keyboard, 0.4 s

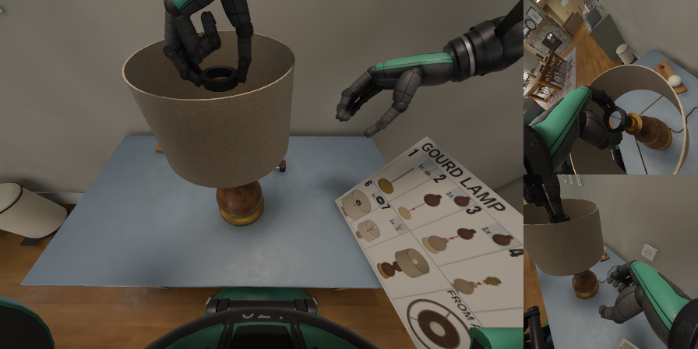R 178 203 276, -47 82 -34, -57 1 82, 47, tips 15 16 124, 21 78 125, 4 78 125, -13 78 122, -27 80 110. L -64 117 275, 0 100 0, 100 0 3, 49, tips 14 -15 124, 24 -79 125, 6 -78 125, -10 -43 56, -22 -42 51. Base. Head 0 45. Camera 550, 0 80 60, 100 0 0

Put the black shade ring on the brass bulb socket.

L> d1 f23 x14
